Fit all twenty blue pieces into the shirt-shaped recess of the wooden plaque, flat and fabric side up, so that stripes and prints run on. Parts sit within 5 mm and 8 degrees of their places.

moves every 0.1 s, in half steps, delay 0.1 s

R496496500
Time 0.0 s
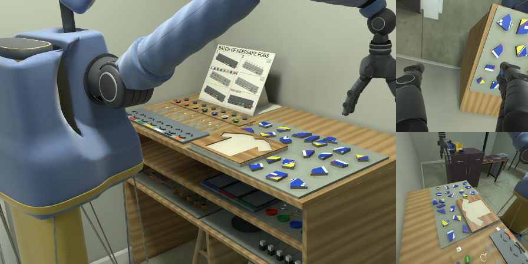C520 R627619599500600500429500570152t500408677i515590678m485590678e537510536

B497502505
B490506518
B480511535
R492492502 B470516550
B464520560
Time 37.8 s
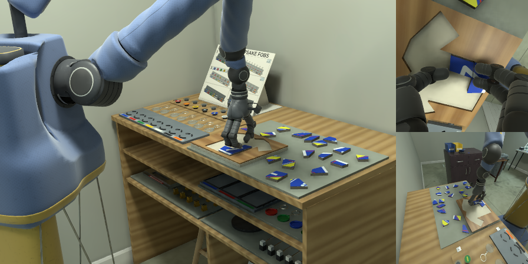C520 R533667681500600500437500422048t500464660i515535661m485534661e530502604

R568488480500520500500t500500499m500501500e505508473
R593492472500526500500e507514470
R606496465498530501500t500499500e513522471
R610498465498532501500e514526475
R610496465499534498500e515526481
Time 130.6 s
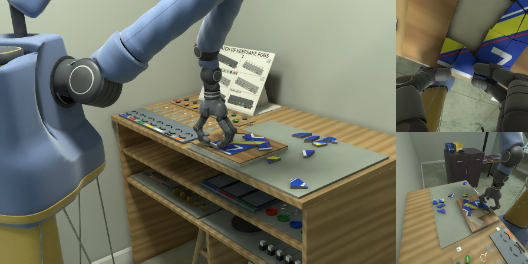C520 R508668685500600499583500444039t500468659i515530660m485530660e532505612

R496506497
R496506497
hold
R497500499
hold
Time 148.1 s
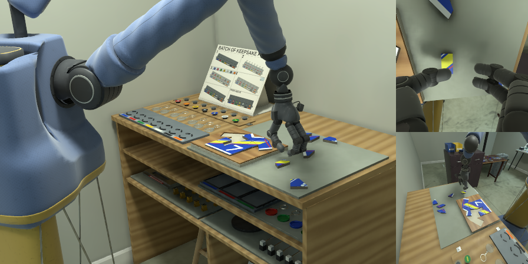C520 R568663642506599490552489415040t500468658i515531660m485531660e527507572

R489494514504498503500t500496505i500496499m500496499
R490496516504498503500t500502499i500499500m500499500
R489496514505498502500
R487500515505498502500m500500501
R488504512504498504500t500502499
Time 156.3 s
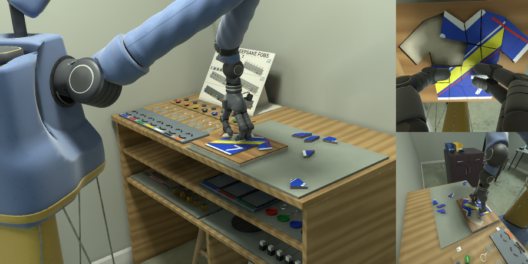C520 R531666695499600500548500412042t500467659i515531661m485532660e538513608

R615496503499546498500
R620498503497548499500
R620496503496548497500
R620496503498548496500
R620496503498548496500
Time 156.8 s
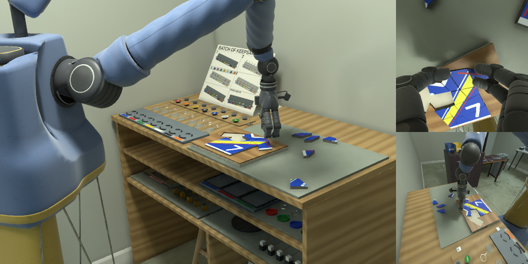C520 R562666696499600498506498400043t500467659i515532660m485532661e541519607

R620498503499550498500
R619498506499548498500
R620498503498548496500
R620498503498548496500
R615498503499548498500
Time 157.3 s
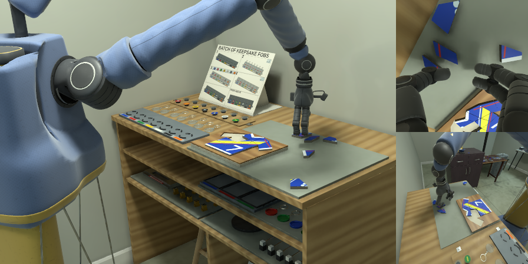C520 R595666697497600497462497408043t500467659i515532660m485532661e545526614

R604504502499542498500
R584512503500534496500
R557518503500522496500
R529520499501512497500
R509518500
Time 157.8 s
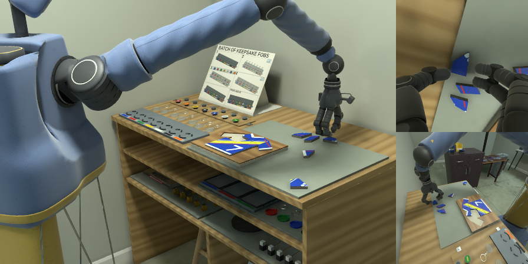C520 R619670698497600497435496424043t500467659i515532660m485532660e548535626

R499514498
R496506500499500498500
hold
hold
hold
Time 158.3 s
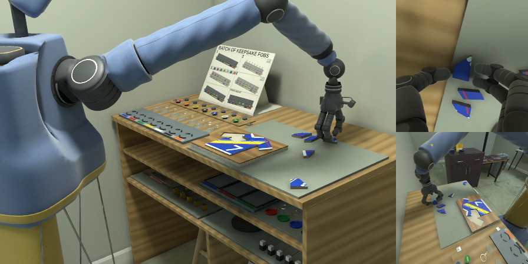C520 R619673698497600497434496425043t500467659i515532660m485532660e549537627

hold
R497496499
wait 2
R496502500t500506499i500495500m500495499
R496508500
R496506497m500495500
Rt500503500i500495500m500495500
Ri500495500m500495500
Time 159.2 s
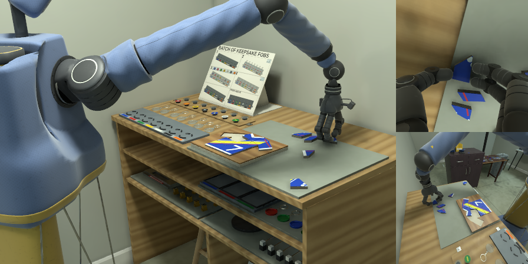C520 R619675698497600497434496425033t500472658i515527660m485527660e549537627

Rt500502500i500495500m500495500
Rt500503500i500495500m500495500
Rt500499500i500499500m500499500
Rt500501499i500499499m500498499
Rt500502498m500498498
Rt500504498i500497499m500497499
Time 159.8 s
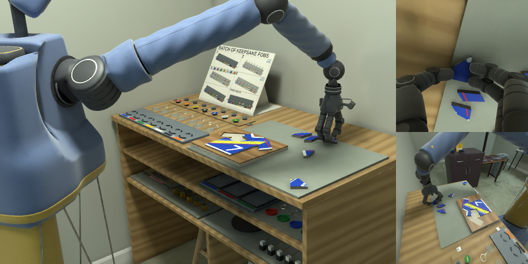C520 R619675698497600497434496425028t500473659i515523660m485523660e549537627

hold
hold
R497482499
R496466500
R491454500502498499500e496490497
R480452501500492500500e495488494
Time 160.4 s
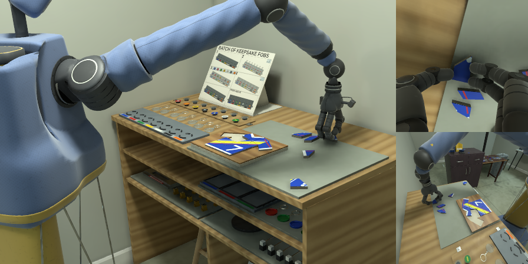C520 R618671698498600497435496424028t500473659i515523660m485523661e548535625

R454462503500480500500
R427470510500468500500
R402482513500456500500
R386490514500448500500
R382496514500446500500
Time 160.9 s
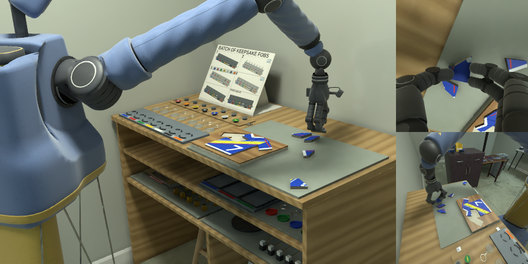C520 R601664700499600497458497409028t500473659i515523660m485523661e544525619

R383496511501446502500
R384496513501446502500
R382496514501446502500e489480496
R380496515502446504500
R382496514502446504500
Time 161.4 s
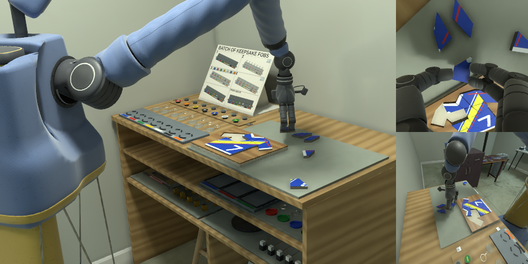C520 R570664704501600498507498400028t500473659i515523660m485523661e540516617

R382496514502446504500
R382496514502446504500
R385498515502446504500
R390500512501450502500
R407502511501458502500
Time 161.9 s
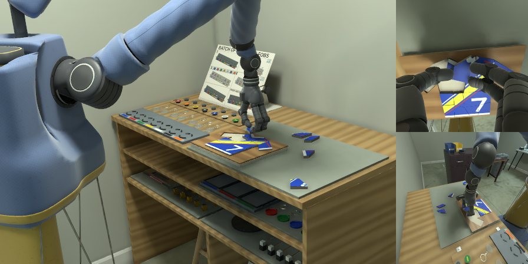C520 R543664708501600499550499413028t500473659i515523660m485523661e535510621

R428506507502468504500
R455510504502480504500
R479510502501490502500
R491506500
R496504500
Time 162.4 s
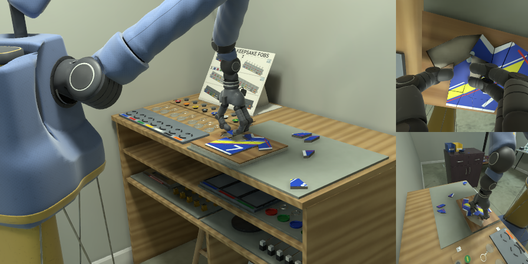C520 R527667710500600499571500430028t500473659i515523660m485523661e533508627

hold
hold
hold
R499498498
R498502496
R498504496
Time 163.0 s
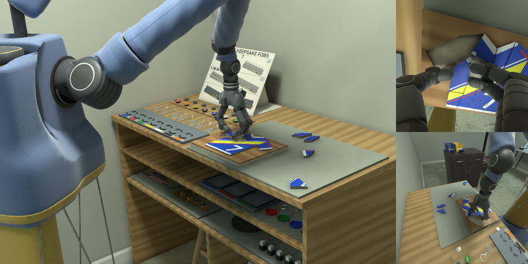C520 R527667710500600500571500429028t500473659i515523660m485523661e534508627

R497504499
R497506499
R497506499
R497506499
R497504499
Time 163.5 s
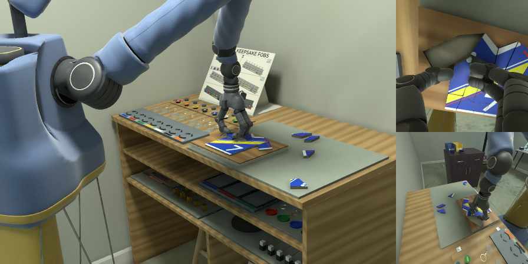C520 R527670710500600500571500429028t500473659i515523660m485523661e535510628

R497504499
R496502500t500503499m500496498
R494502501
hold
hold
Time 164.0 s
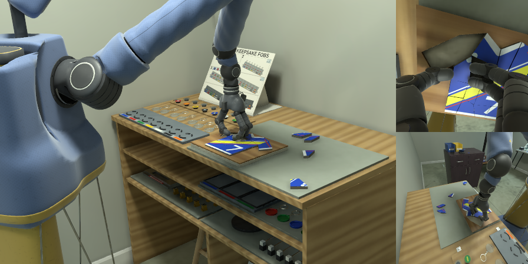C520 R526671710500600500571500429028t500473659i515523660m485523660e535510629

hold
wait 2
R499500498
hold
R497496499
hold
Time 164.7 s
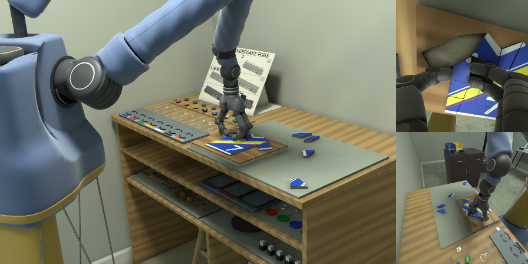C520 R526671710500600500571500429028t500472659i515522660m485522660e535510629

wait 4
Rm500497499
Rt500502500i500499500m500499500
R497494499t500499500i500501500m500501500
R497488499t500498500i500502500m500502500
R497482499t500496500i500503500m500503500
R502478495t500492500i500510500m500509500
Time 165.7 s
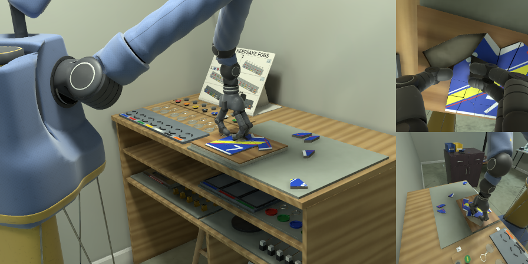C520 R526670710500600500571500429031t500470659i515524660m485524660e535510628

R511476490t500495499m500509500
R539480474500498500500
R566484458499494498500
R589492440499492498500m500501500
R601494434499490498500
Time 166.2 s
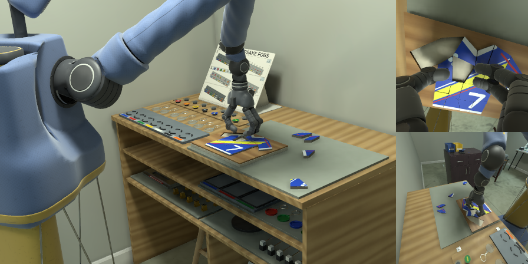C520 R540666701500600500573500432045t500465658i515533660m485533660e535509616

R607496431499490498500
R609496432498490496500
R608496430498490496500
R608496430498490496500
R607500431496490497500
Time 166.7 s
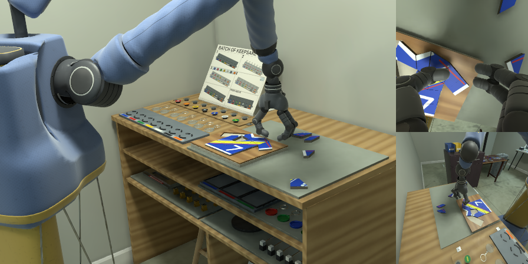C520 R569666683500600499579499439045t500465658i515533660m485533660e536512601

R604502435498492496500
R587508446498494496500
R565516456498494496500
R536522473
R514522488498498496500
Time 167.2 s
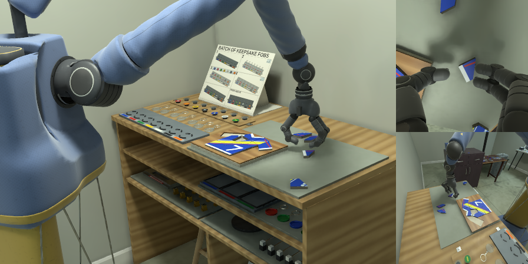C520 R590670670501600498583498444045t500465658i515533660m485533660e538515598

R503516496
R499510498
R497504499
hold
hold
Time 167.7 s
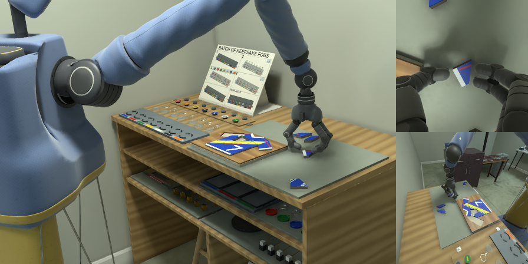C520 R591673669503600498583497445045t500465658i515533660m485533660e539517599

hold
hold
hold
R499494498
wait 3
R497502499t500503500i500495500m500495500
R497508499
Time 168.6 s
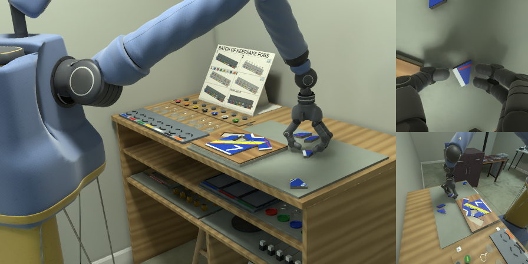C520 R591673669503600498583496445044t500466658i515532660m485532660e539517599

R497508499t500506500i500495500m500495500
Rt500505500i500495500m500495500
Ri500495500m500495500
Rt500503500i500495500m500495500
Rt500503500i500495500m500495500
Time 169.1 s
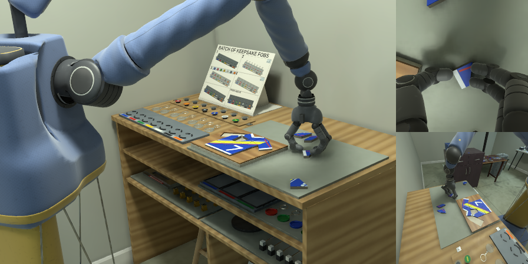C520 R591675669503600498583496444030t500472659i515525660m485524660e540518599

Rt500499500i500499500m500499500
Rt500501499i500498499m500498499
Rt500502498i500498498m500498498
Rt500504499i500497499m500497499
Rt500504499
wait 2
R499482498
R497466499
